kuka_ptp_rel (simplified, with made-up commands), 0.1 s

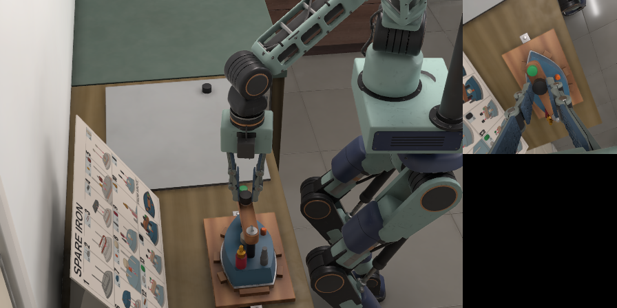R joints -76 32 -40 99 25 58 120, 377 357 947, 0 1 -100, -100 6 0, 25. Torso joints 320. Base. Camera 420 1418 1988, -1 -75 -66, -100 1 1

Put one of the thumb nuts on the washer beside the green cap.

PTP_REL {A1 -1.70, A2 0.85, A3 -2.40, A4 0.03, A5 1.49, A6 0.46, A7 10.02}
GRIP(12.1)
